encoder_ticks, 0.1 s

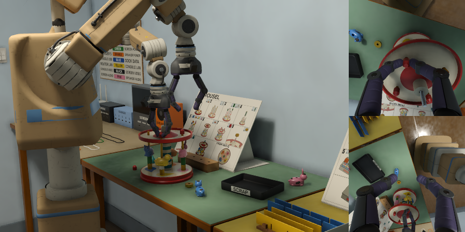R joints 136 6 -119 99 -60 40 5, 370 -109 1111, 0 0 -100, -100 4 0, 37, tips 0 -27 145, 0 27 146. L joints 109 26 -114 112 -69 8 120, 358 206 963, 0 0 -100, -59 81 -1, 9, tips 0 12 144, 0 -14 145. Torso joints 549. Base. Camera -39 -1503 1356, 25 95 -18, 96 -26 -3
3590,2117,694,3172,1370,2507,2100,37,0,-27,145,0,27,146,3284,2346,747,3327,1265,2144,3418,9,0,12,144,0,-14,145,549,0,0,2048

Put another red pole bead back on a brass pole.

3590,2117,694,3172,1370,2507,2100,38,0,-27,146,0,28,146,3283,2345,746,3326,1265,2144,3418,0,0,9,143,0,-8,143,549,0,0,2048
